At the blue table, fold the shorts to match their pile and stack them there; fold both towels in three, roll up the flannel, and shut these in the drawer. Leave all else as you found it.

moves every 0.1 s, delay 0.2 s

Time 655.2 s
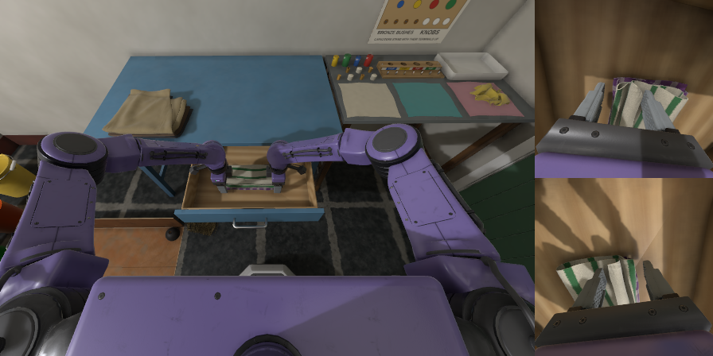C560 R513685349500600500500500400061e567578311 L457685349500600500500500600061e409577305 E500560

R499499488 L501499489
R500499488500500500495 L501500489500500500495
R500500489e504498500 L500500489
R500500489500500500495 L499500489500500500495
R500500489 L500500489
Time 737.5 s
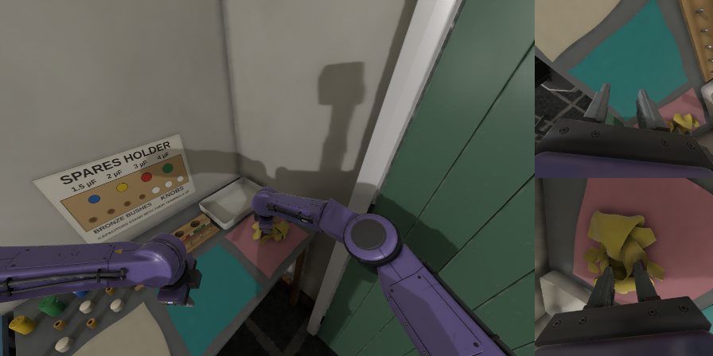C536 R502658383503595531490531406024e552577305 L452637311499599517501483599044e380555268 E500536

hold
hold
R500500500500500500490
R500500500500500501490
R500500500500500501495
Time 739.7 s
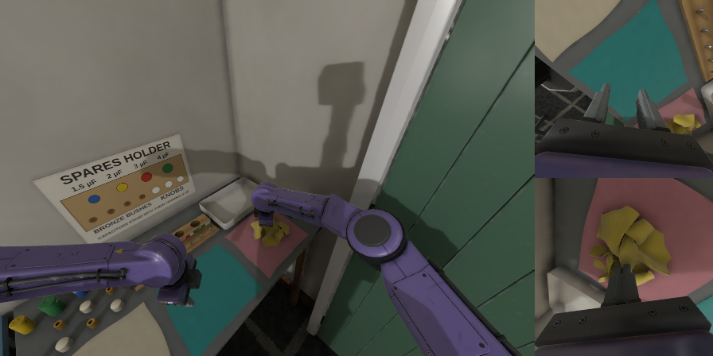C536 R502653383503595531491531405002e552574305 L452637311499599517501483599044e380555268 E500536

R500480498
R501481498
R501481498
R501487498
hold
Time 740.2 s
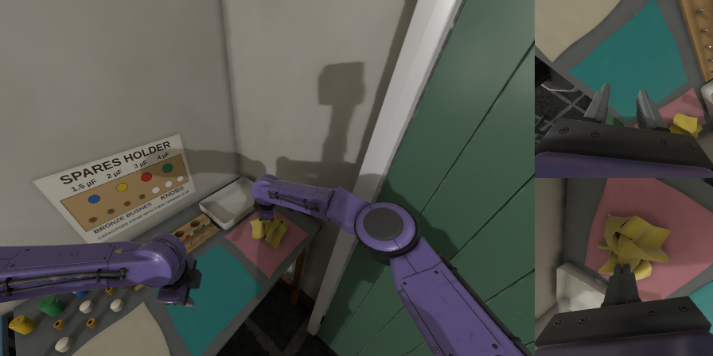C536 R503645382503595531491531405002e555569305 L452637311499599517501483599044e380555267 E500536

R500498500
hold
hold
hold
hold
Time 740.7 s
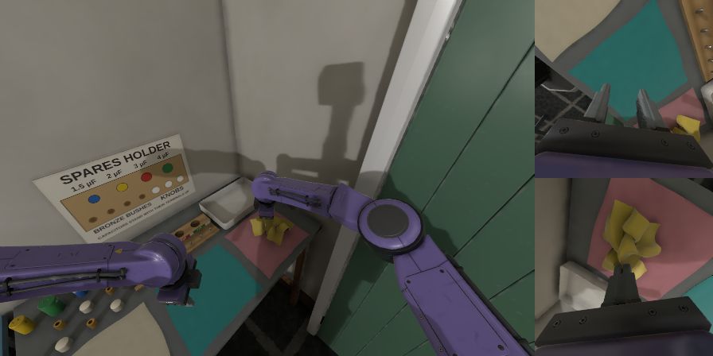C536 R503642382503595530491531405002e555567305 L452637311499599517501483599044e380555267 E500536

hold
hold
hold
hold
hold
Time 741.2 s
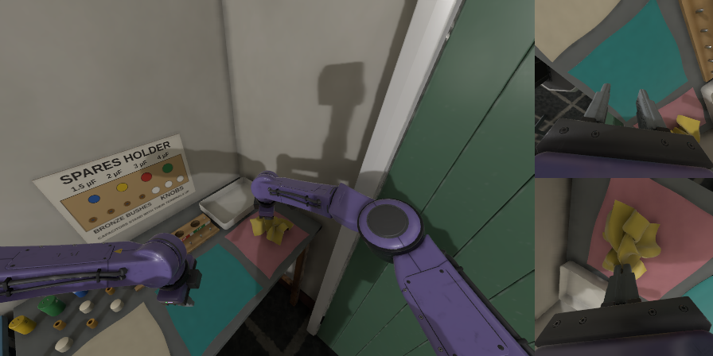C536 R503642382503595530491531405002e555567305 L452637311499599517501483599044e380555267 E500536

hold
R500487497501500500500
R500474495502500500500
R500463493
R501461492502500500500e512476495
R501461492502499500500
R502461492502499500500
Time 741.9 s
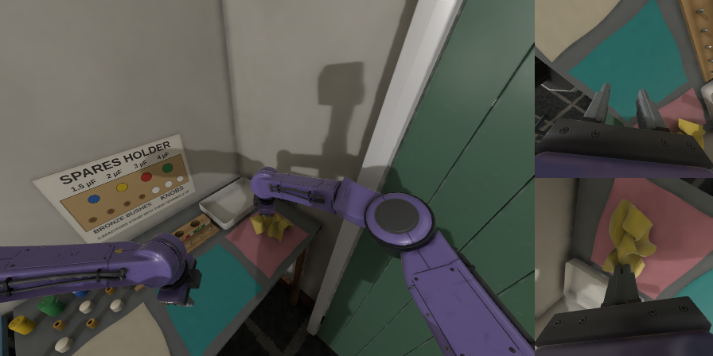C536 R503635381503595532491532406002e557562304 L452637311499599517501483599044e380555267 E500536

R508463488504498500500
R515464483505497500500
R522465479507495499500e538467484
R524465477507495499500e540470482
R524466477507495499500
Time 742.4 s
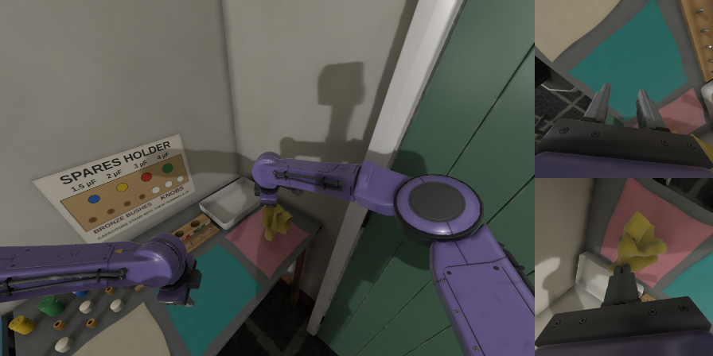C536 R505619376503593537493537407002e565550301 L452637311500599517501483599044e381555267 E500536

R523467478507495500500
R518473476507497500500
R513479473506498500500
R509484471506500499500
R507486472505500499500e516486481
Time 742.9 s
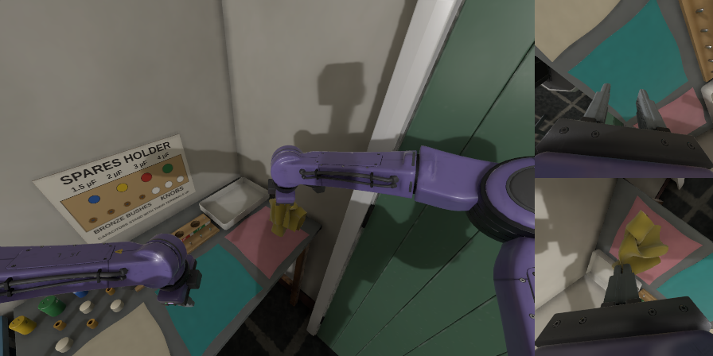C536 R514607368500589546499546411002e581539292 L451638311500599517501483599044e380555268 E500536

R505491480
R503496490502500500500
R501499498
hold
hold
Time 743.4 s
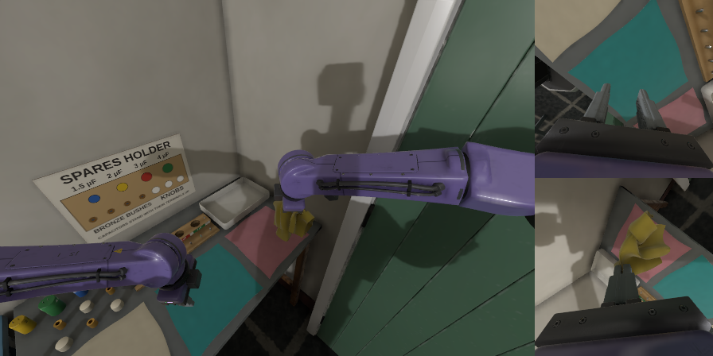C536 R518599357500585553500553415002e587533285 L451637311499599517501483599044e380555268 E500536

hold
hold
hold
hold
hold
